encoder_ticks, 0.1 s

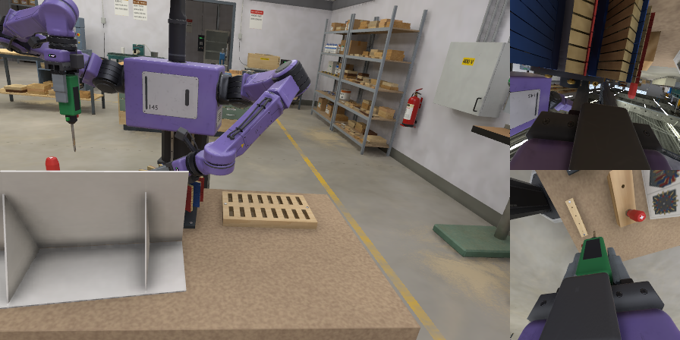R joints 131 56 77 115 -17 -124 12, 405 -202 327, 0 1 -100, 100 0 0, 46. L joints 115 38 37 96 29 -71 81, 450 70 152, -34 -84 -42, 93 -38 0, 24. Torso joints 781. Base. Camera 1295 350 515, -93 -2 -36, -6 99 10
3541,2684,2922,3356,1852,641,2184,46,3362,2476,2474,3137,2383,1241,2969,24,781,0,0,2048

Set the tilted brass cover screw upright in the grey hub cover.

3542,2683,2922,3355,1854,639,2185,37,3361,2475,2474,3134,2383,1235,2971,24,781,0,0,2048
